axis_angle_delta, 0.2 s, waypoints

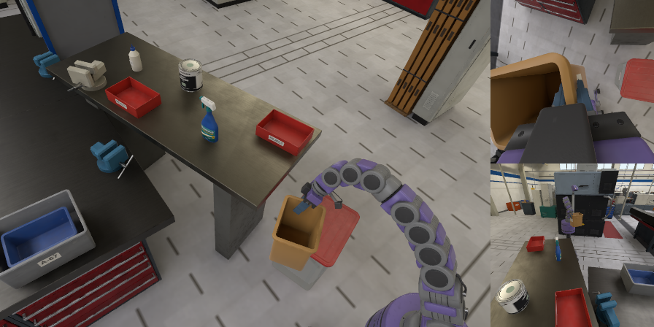R 615 -212 531, 38 22 -90, -3 -97 -25, 20. Base. Camera 669 466 1528, 16 -63 -76, -95 -32 6

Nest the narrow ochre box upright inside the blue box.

position: 0.0 0.0 0.2; rotation: 0.99 0.10 -0.03 0.8; gripper: 0.0
base: 0.9 0.2 0.0
